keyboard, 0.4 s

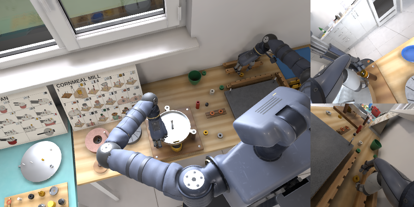R 389 1260 873, 0 100 0, -97 0 -23, 36, tips 15 22 124, 24 73 125, 7 72 125, -10 40 66, -22 39 59. L -103 1186 449, 0 100 0, -25 0 97, 34, tips 15 -22 124, 24 -71 125, 6 -72 125, -10 -41 65, -21 -39 59. Base. Camera 1307, -8 88 48, 100 9 0

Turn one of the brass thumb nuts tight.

L> s1 q45 ring 0 0 1
